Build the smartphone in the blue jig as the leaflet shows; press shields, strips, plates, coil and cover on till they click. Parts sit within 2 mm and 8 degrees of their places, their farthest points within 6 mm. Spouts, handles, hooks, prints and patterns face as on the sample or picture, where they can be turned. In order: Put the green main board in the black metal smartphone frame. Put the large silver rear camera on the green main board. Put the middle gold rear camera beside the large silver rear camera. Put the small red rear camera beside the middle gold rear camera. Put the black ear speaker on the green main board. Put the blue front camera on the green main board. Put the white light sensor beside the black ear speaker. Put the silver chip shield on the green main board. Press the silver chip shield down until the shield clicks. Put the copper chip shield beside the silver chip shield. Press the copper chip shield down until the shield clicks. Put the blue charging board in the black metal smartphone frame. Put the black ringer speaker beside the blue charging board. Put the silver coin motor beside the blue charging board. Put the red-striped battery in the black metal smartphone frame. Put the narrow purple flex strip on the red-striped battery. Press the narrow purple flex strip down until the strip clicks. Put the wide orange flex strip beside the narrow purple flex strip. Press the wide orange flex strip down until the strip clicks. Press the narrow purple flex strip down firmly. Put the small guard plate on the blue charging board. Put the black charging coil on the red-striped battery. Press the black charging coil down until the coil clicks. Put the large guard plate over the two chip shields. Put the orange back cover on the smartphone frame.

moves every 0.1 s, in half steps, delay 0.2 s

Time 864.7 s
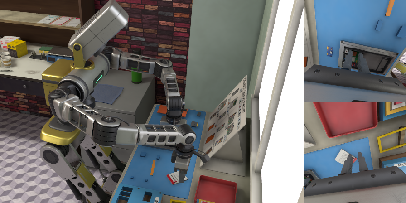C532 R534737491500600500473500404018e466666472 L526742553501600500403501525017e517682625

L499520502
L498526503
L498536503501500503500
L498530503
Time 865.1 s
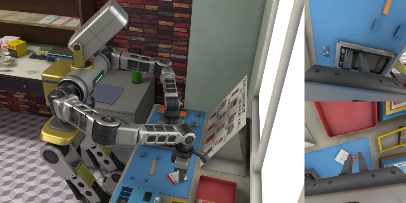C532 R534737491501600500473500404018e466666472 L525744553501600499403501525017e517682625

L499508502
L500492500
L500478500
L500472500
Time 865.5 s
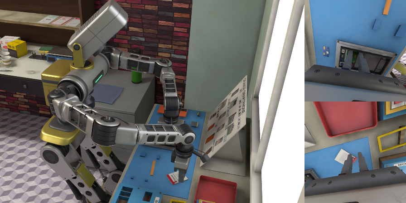C532 R534737491500600500472500404018e466666472 L525744553501600499403501525017e517683625

hold
hold
L500500500
hold
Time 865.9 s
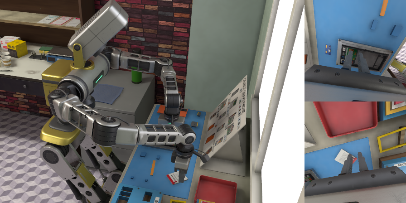C532 R534737491500600500473500404018e466666472 L525740553500600500403500525017e517681625

R503496518 L500494516500494500506
R512490551 L499484546500484500500
R521486584 L498478575500478500500e505482572
R527490603 L499482594500476500500
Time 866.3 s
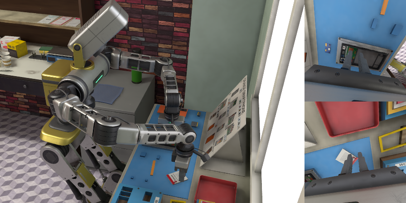C532 R534736493500600500472500404018e466666472 L525739555500600500402500522023e517681626

R529496611 L499488603500476500500
R528502615 L498492607502476501500
R528506615 L497496609502474501500
R527510614 L497498609501474503500
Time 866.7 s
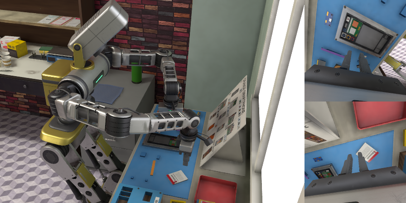C532 R541735518500600500473500404018e478665486 L525735578501600500400501502023e516678650

R528516613 L498500607499476502500
R529522611 L498500607500476500500e451492598
R523530596 L498502607502476501500e445488593
R516538569 L498504607502476501500
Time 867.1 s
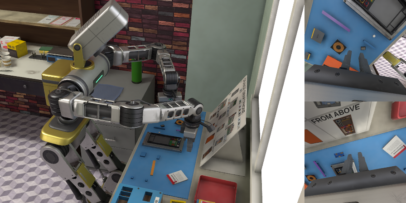C532 R546737539500600500472500404018e485668500 L525735599500600499401500486023e510678667

R510536538 L498508596502476501500
R505528515 L498510575500476500500
R502516501 L500508548500480500500
R499508497 L500506521
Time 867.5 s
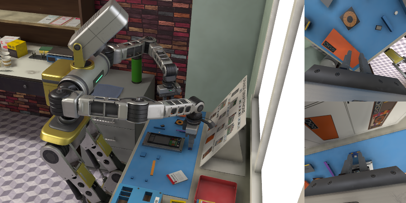C532 R549745553500600500472500404018e489674516 L525736622500600499406500466023e495677688

R501504498
R501506498
hold
R500502500
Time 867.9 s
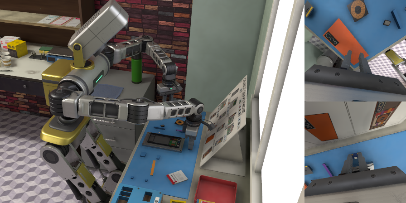C532 R550747552500600500472500404018e489675516 L525737624500600500407500462023e494677689

hold
hold
R500500500500500500490
hold
hold
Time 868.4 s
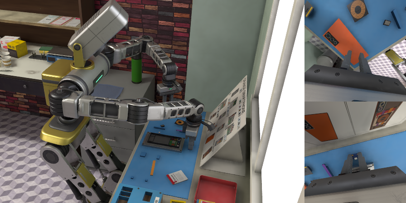C532 R550747552500600500472500404007e489675516 L525737624500600500407500462023e494677689

hold
R500494500
R500482500
R486470504
R467468509
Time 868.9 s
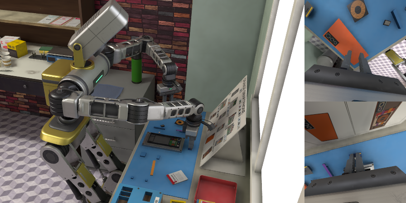C532 R550746552500600500472500404006e489675516 L525737624500600500407500462023e494677689

R471480506
R487494502
hold
hold
